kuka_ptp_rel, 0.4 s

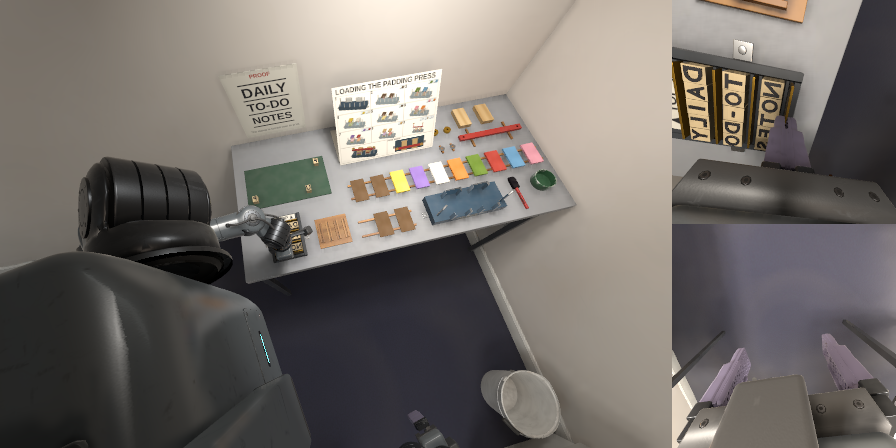R joints -23 13 -13 121 53 -99 -36, 275 -281 956, 0 0 -100, 0 -100 0, 94. L joints -47 16 12 112 -43 -60 -149, 125 336 852, 0 0 -100, -18 -98 0, 2. Torso joints 632. Base. Head 66 69. Camera 183 51 1740, 15 33 -93, 91 -41 0

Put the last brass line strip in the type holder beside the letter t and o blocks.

L: PTP_REL {A1 0.45, A2 0.72, A3 -1.37, A4 -1.53, A5 2.33, A6 0.80, A7 -1.10}
L: GRIP(0.0)
